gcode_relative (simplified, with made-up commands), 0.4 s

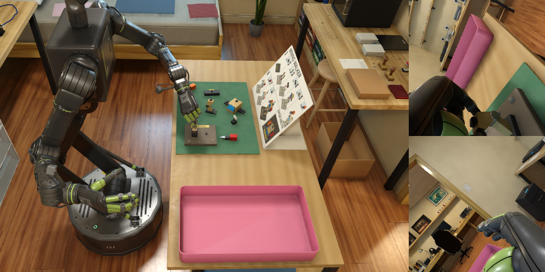R 216 -539 1098, 87 49 4, 49 -87 10, 96, tips 15 -12 123, 21 106 124, 4 106 125, -13 107 122, -28 104 102. L 428 -66 890, 45 -18 -87, 1 98 -19, 8, tips 11 -32 122, 15 -66 125, 6 -45 63, -10 -43 56, -22 -42 51. Base. Camera 384 -1183 1963, 6 69 -72, 100 -4 4

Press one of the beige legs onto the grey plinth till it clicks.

T1 G91 G1 X1.4 Y-0.6 Z-0.6
T2 G91 G1 X-0.2 Y-1.7 Z17.0 A1.1 B1.4 C-1.3 S0.0
